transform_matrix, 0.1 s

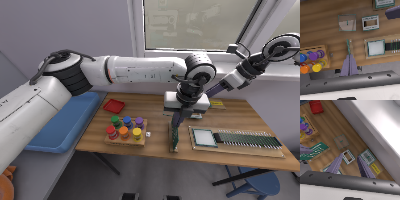R 525 -249 171, 30 30 -91, 70 -71 0, 59. L 392 -96 119, 8 0 -100, -4 -100 0, 1. Base. Camera 152 4 488, 72 3 -70, 5 -100 0
right matrix: 0.648 0.700 0.299 0.525 0.635 -0.714 0.295 -0.249 0.420 -0.001 -0.907 0.171; gripper: 0.059
left matrix: 0.995 -0.044 0.085 0.392 -0.044 -0.999 -0.004 -0.096 0.085 0.000 -0.996 0.119; gripper: 0.001
base: 0.000 0.000 0.000

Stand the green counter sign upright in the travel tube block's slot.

left matrix: 0.995 -0.045 0.085 0.392 -0.045 -0.999 -0.004 -0.096 0.085 0.000 -0.996 0.137; gripper: 0.000
